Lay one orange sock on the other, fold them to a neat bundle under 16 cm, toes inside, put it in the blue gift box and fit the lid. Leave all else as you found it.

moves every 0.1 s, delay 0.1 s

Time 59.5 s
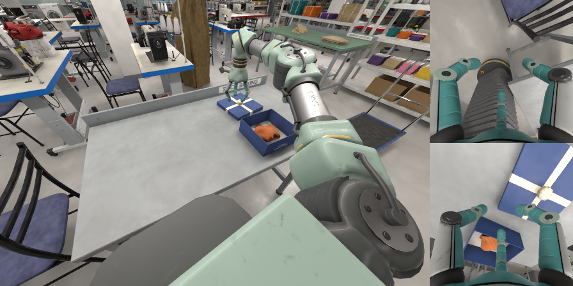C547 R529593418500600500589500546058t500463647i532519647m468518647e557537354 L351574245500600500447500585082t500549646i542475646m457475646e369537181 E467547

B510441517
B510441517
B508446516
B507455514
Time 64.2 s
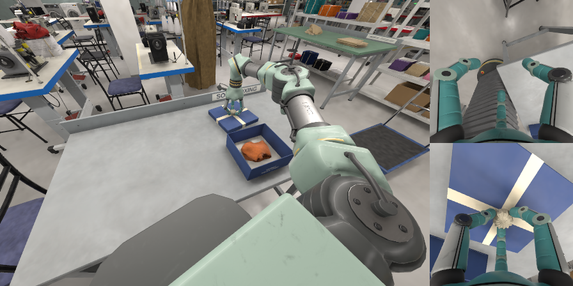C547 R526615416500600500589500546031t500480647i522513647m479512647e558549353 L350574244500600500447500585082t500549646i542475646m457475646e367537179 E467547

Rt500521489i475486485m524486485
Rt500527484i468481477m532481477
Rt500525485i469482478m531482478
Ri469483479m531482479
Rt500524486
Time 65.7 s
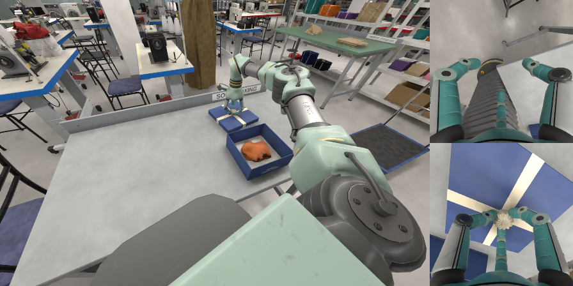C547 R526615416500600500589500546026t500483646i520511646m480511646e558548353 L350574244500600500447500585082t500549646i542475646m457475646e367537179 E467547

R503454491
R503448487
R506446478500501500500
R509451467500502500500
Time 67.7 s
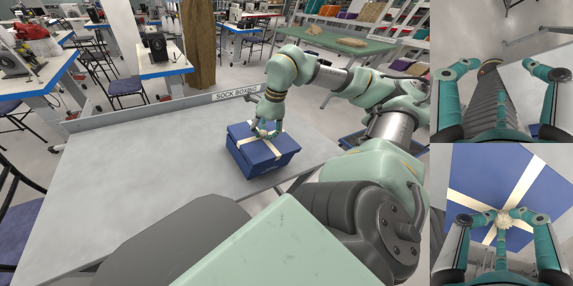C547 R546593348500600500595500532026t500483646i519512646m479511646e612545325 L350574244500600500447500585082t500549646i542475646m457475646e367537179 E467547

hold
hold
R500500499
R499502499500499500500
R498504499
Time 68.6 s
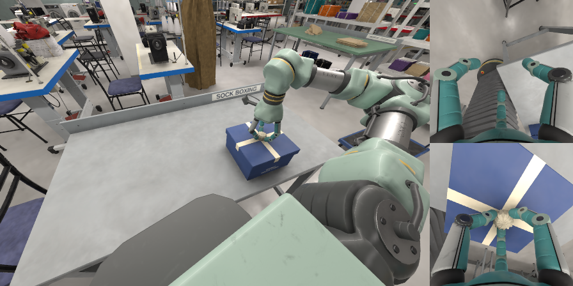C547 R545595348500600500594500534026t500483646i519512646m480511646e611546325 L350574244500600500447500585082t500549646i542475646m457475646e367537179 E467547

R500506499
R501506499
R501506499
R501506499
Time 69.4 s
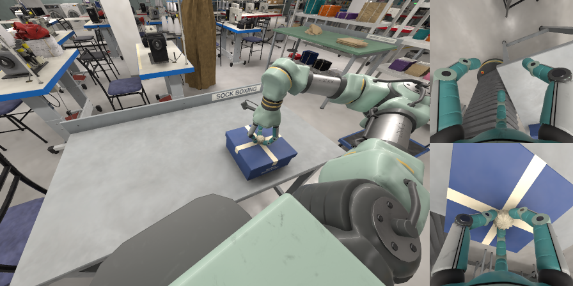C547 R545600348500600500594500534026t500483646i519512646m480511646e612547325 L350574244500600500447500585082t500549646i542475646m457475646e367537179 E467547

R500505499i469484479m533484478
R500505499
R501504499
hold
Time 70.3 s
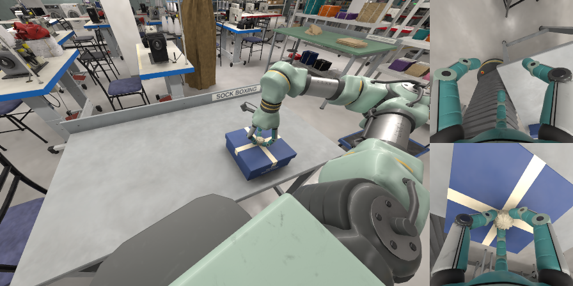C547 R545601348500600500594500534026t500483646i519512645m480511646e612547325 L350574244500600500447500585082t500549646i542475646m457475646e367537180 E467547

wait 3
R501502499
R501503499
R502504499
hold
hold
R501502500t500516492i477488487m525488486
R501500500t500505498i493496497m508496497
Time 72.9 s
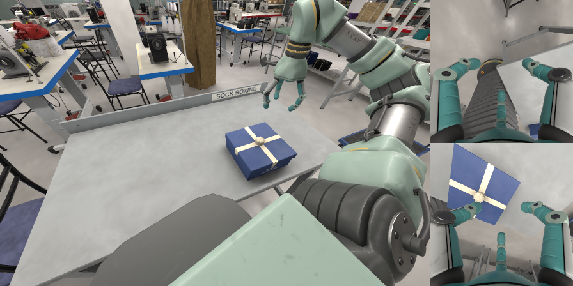C547 R559567364499600500594501534077t500453646i540523646m460523646e610538325 L350574244500600500447500585082t500549646i542475646m457475646e367537179 E467547

hold
hold
R501499499
hold
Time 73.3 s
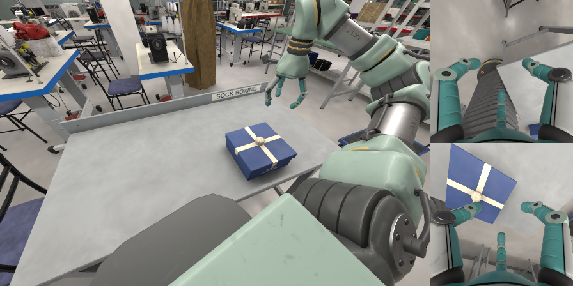C547 R560567365500600500594500534077t500453646i540523646m460523646e610538325 L350574244500600500447500585082t500549646i542475646m457475646e367537179 E467547

hold
hold
hold
hold
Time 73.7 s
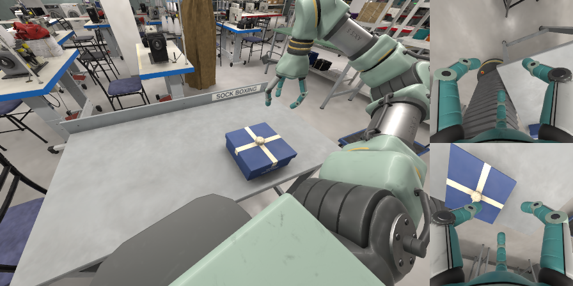C547 R560567365500600500594500534077t500453646i540523646m460523646e610538325 L350574244500600500447500585082t500549646i542475646m457475646e367537179 E467547

hold
hold
hold
hold
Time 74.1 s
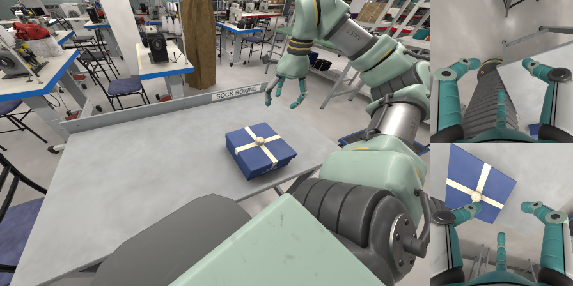C547 R560567365500600500594500534077t500453646i540523646m460523646e610538325 L350574244500600500447500585082t500549646i542475646m457475646e367537179 E467547

done
